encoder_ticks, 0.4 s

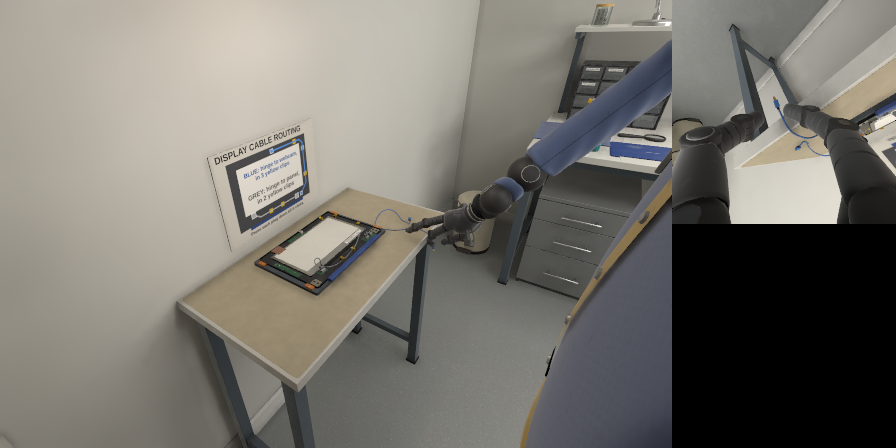R joints 72 81 -122 119 -2 -41 48, 604 -540 823, 62 -9 -78, 56 74 36, 65, tips 0 -38 177, 15 8 177, -15 91 178. Torso joints 839. Base. Camera 164 329 1468, 61 -59 -52, -72 -70 -5
2864,2973,660,3397,2021,1582,2589,65,0,-38,177,15,8,177,-15,91,178,839,0,0,2048

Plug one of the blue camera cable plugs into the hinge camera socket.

2857,2964,660,3383,2031,1587,2588,65,0,-38,177,15,8,176,-15,91,178,839,0,0,2048
